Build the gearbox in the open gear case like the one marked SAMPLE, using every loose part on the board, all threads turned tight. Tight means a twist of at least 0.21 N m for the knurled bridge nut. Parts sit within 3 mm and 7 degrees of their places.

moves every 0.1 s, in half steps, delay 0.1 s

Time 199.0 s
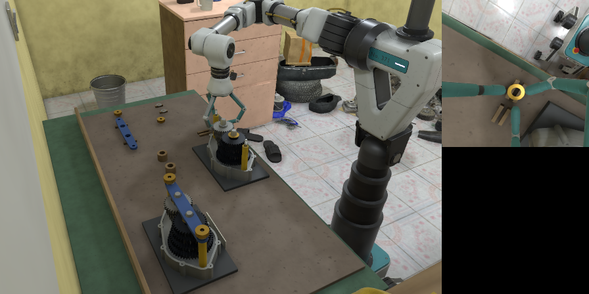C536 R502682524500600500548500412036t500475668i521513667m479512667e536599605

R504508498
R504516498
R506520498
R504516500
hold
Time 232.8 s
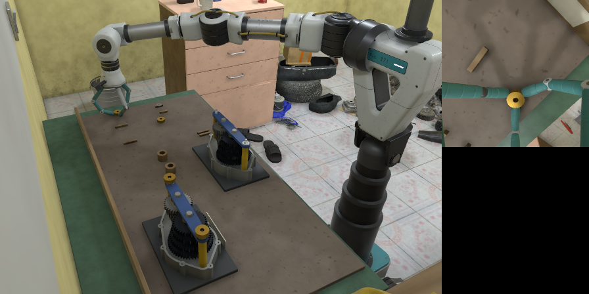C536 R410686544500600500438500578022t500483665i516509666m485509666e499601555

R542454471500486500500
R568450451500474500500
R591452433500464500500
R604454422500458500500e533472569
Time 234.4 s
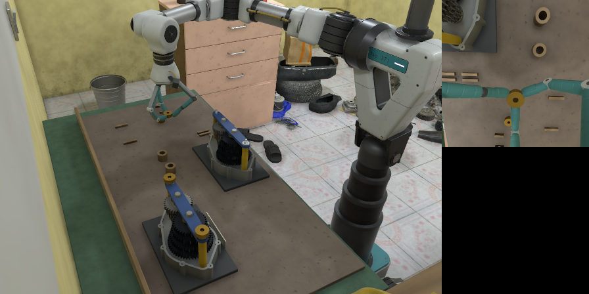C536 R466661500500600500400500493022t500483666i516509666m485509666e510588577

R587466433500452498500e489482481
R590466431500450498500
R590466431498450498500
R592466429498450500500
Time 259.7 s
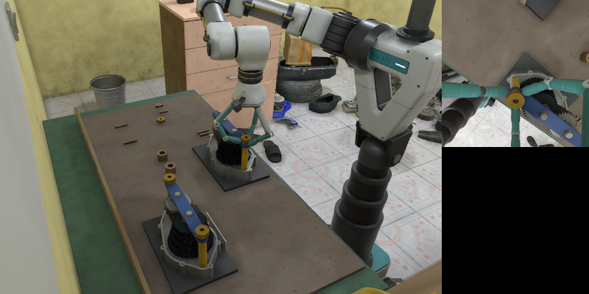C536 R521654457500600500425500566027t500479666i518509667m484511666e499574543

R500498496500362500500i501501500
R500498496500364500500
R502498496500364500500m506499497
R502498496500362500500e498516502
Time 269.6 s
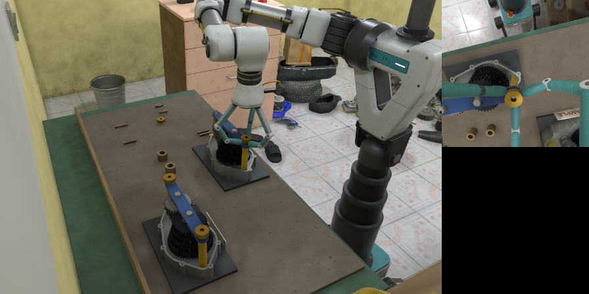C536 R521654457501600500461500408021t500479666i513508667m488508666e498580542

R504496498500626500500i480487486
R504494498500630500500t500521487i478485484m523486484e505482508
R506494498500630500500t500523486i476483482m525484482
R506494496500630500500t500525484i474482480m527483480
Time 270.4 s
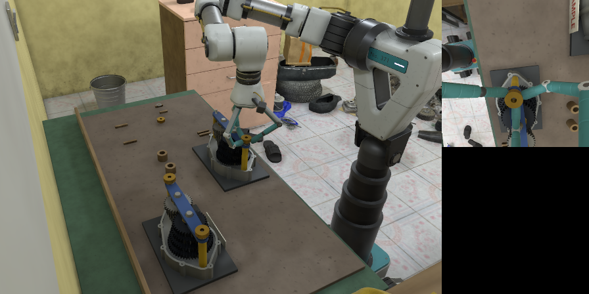C536 R521655458501600499406501533019t500481665i511509665m488508665e499575543

R505492492502630500500e504484504
R505492490500630500500e506482500
R503492490500630500500e506482500
R503492490500630502500e506482500
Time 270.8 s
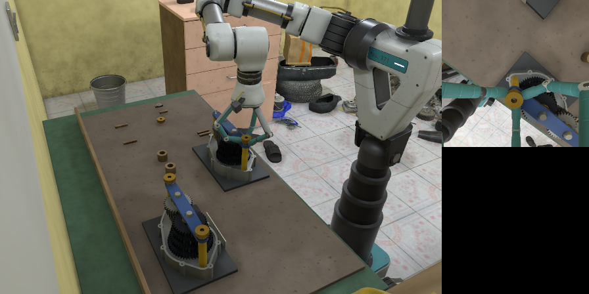C536 R521655458500600499454501589019t500481665i511510665m488509665e500573543

R503492490500626500500t500523485i476479480m527481479e506484500
R501492490500616500500
R501492490500604500500
R499492490502590500500
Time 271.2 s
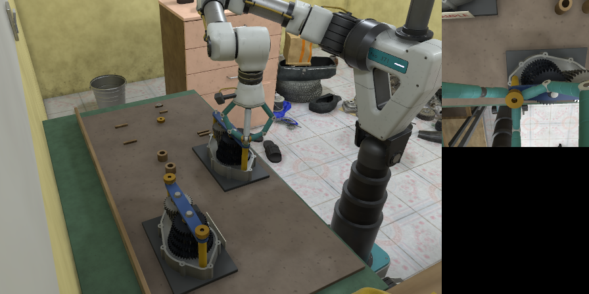C536 R522655458500600499522501598019t500481665i512510665m488509665e500570543

R499492490502576500500
R499492490500562500500
R499492490500552502500e504488504
R497492492500538500500
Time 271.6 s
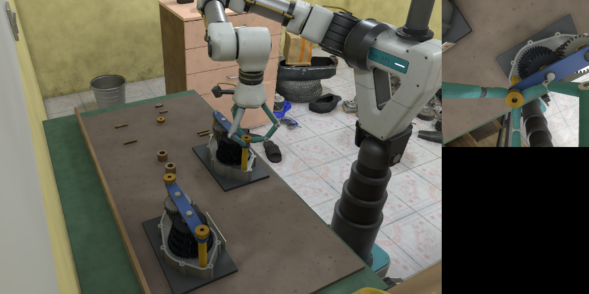C536 R522655458500600499558501581019t500482665i512510665m489509665e501569542

hold
hold
hold
hold
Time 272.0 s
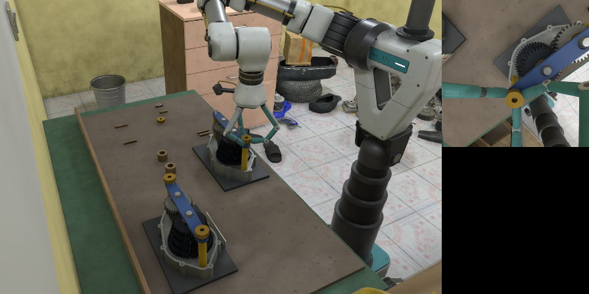C536 R522655458500600500566500575019t500482665i512510665m489509665e501568542

R497492492500516500500
R497492492500532500500i476478480
R497492492500544500500
R497492492500548500500
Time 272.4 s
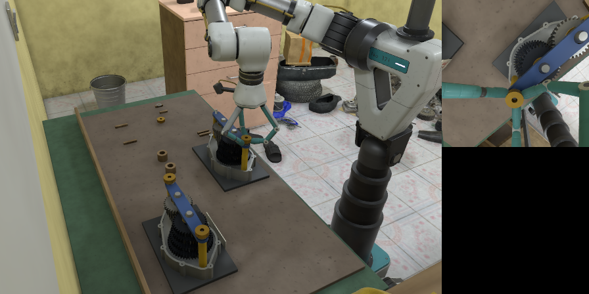C536 R522655458500600500576500565019t500481665i513509666m489509665e501568542

R497492492500550500500
R496492494500548500500e504492504
R494492494500534500500e504492506
hold
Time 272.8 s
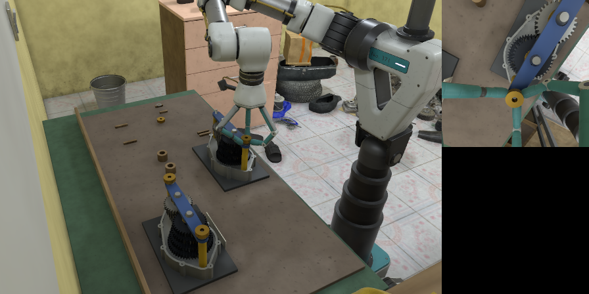C536 R522655457500600500590500543019t500481665i513509666m490509665e501566542

hold
hold
hold
R496492496500516500500
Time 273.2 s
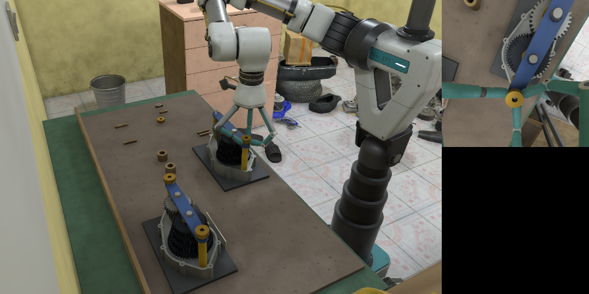C536 R522655457500600500591500540019t500481665i513509666m490509665e501566542

R496492496500532500500t500524485i474479479m525481480
R496492496500544500500
R496492496500548500500
R496492496500548500500
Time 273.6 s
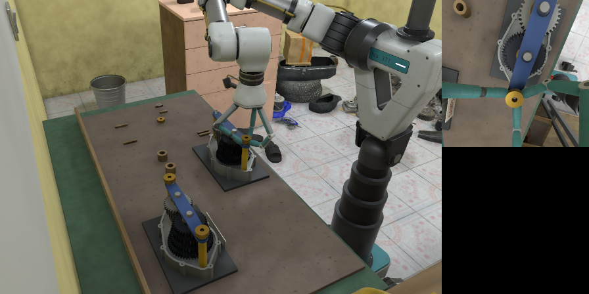C536 R522655457500600500598500520019t500481665i513509666m490509665e502565542

R496492496500546500500
R496492496500534500500
hold
hold
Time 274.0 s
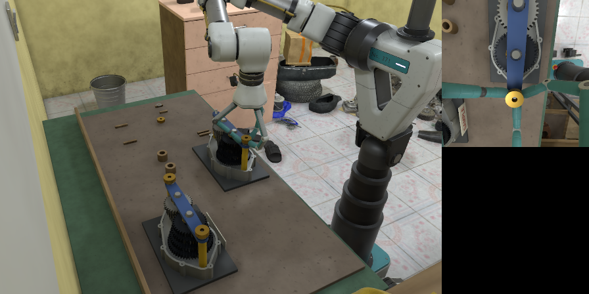C536 R522655457500600500600500498019t500481665i513509666m490509665e502565541

hold
hold
R496492498500514500500e504494502
R496492498500530500500e506488502
R496492498500544502500t500524484i474478478m524481480
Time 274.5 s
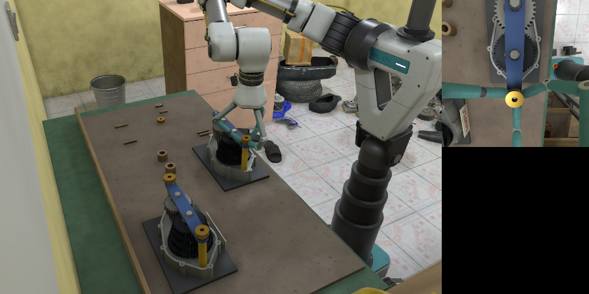C536 R522655457500600501600500494019t500481665i513509666m490509665e502564541

R496492498500548502500
R496492498500550500500
R496492498500546500500
R496492498498534500500
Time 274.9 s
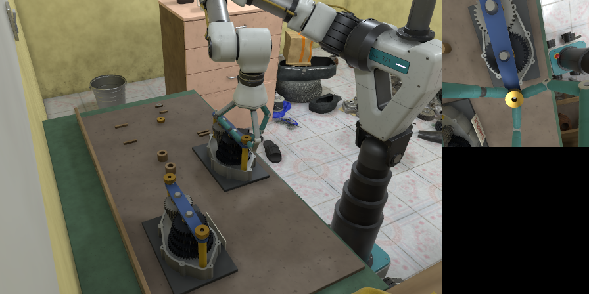C536 R522655457500600501594500466019t500481665i514509666m490509665e503562541

hold
hold
hold
Rt500524485i474479478m523481481
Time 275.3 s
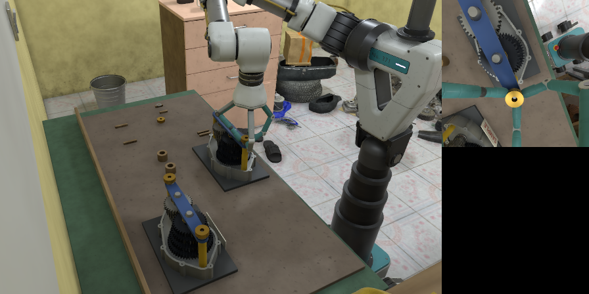C536 R522655457500600500590500456019t500481665i514508666m490509665e503562541

hold
R498492500500508500500
R498492500500522500500
R498492500500538500500
R498492500500546500500
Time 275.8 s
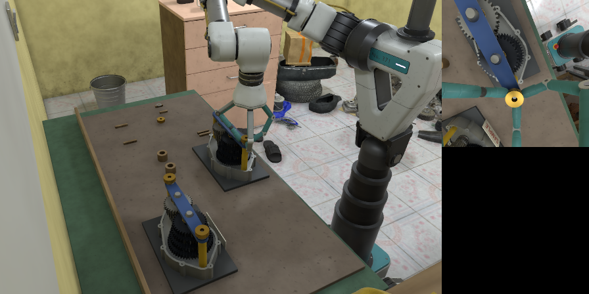C536 R522655457500600500588500452019t500481665i514508666m490509665e503562541

R498492500500548500500
R498492500500548500500e506488502
R500492500500540500500
R500492500500526500500
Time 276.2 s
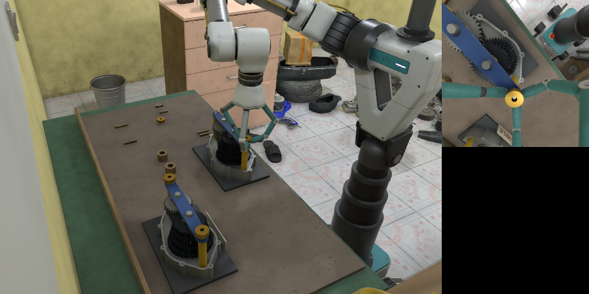C536 R522655457500600501569500427019t500481665i514508666m490508665e504560540

Rm522480481
hold
hold
R500492500500512500500
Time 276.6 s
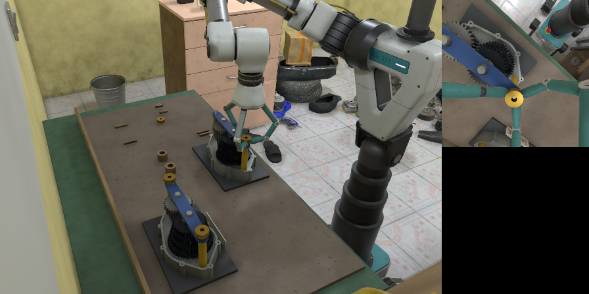C536 R522655457500600501562500422019t500481665i514508666m489508665e504559540

R500492500500526500500
R500492500500538500500
R500492500500542502500
R500492500500542502500
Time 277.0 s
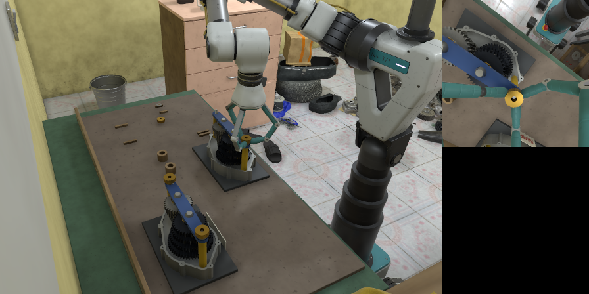C536 R521655457500600501550500413019t500481665i514508666m489508665e504559540

R500492500500540500500
R502492500500528500500
hold
hold
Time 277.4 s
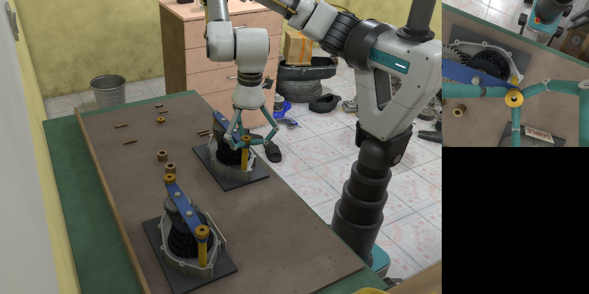C536 R521655457500600501531501405019t500481665i514508666m489507665e504558540

hold
hold
R502492500500496500500t500513493i485488490m512490492
R502492500500492500500t500499500i499499501m501500501
R502494500500474500500i500500501m500500501
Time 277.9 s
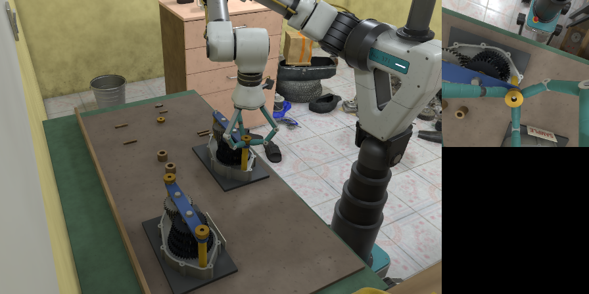C536 R521655457500600501530501405020t500480666i514508666m489508666e504558540

R502494500500450500500t500499500i501500500m499500500
R502496500500414500500t500499500i501500499m499500499e493516512
R502498500500386500500t500499499
R502498500500368500500t500499499i500498498m500501498
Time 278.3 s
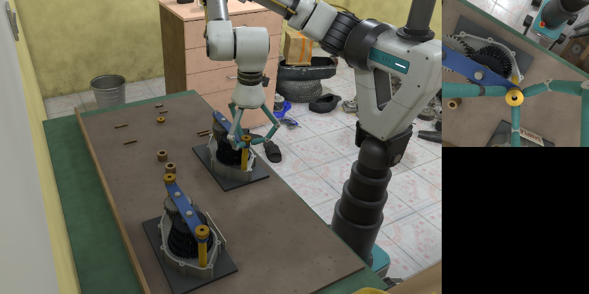C536 R521654457500600501559500420026t500478666i516511668m487508667e503560540

R502498500500362500500t500500499e491526509
R502498500500360500500t500502500
R502498500498360500500t500503500
R502498500498360500500i498497498e493526512
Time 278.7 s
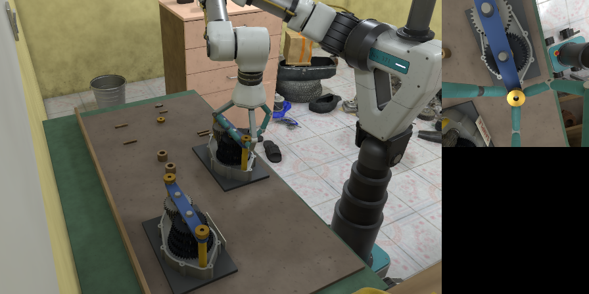C536 R521654457500600501599500487026t500478665i517511667m486509665e502564541

R502498500500360500500i498496498m501499500
R500498498500360502500
R500498498500368500500i498495498e494524506
R500498498500406500500m502499500
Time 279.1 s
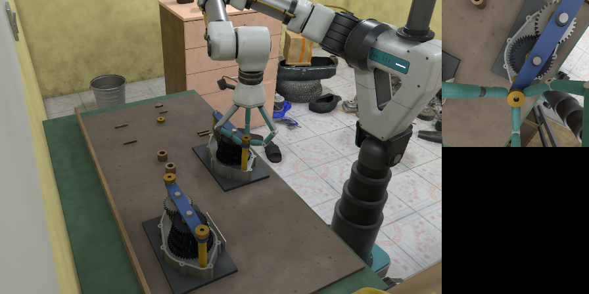C536 R522654457499600500578500563026t500480665i517512667m485509666e501568542

R500498498500448500500i497495498
Ri497495498m503498499
Rm504498499
Ri496496499
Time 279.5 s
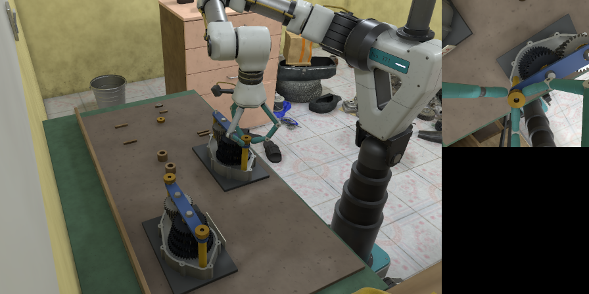C536 R521654457499600500554500584026t500480665i517509666m484509667e501569542

Ri496497499m505498499
R500498496500502500500t500502503i500501501m500500501
Rm499500501
R500498496500504500500t500503502i500501501
R502500498500506500500t500505500
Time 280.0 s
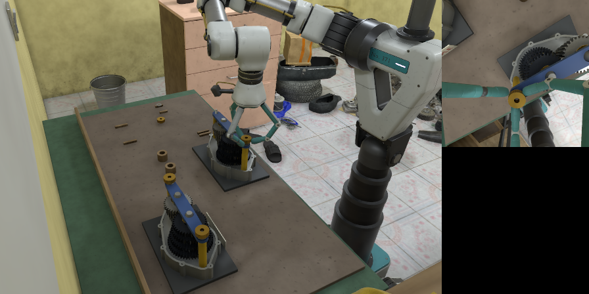C536 R521654457499600500554501584026t500482668i518510667m483510668e501569542

R504498500500512500500t500505500
R504498500500520500500t500505500
R504498500500526500500t500509494i488493493m512493493
R504498500500528500500t500518486i476487484m524487484
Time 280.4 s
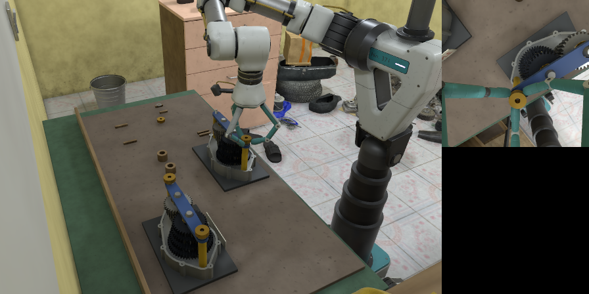C536 R521654457499600500562501579022t500486668i518510668m484509667e501568542

R504498500500530500500t500525479i468482476m531483476
R504496500500530500500t500524482i469483478m529484479
R506496502500530500500m529485480e504492506
R506494502500530500500t500522485i468484479
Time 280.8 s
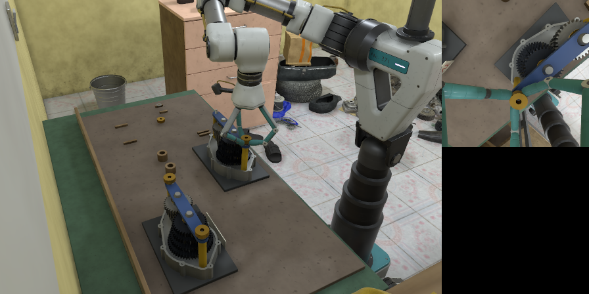C536 R521655456500600500574500567019t500488665i517509666m485507665e501568542

R506494502500530500500m529486481
R506494502500530500500
R506494500498524502500
R506494500498516502500
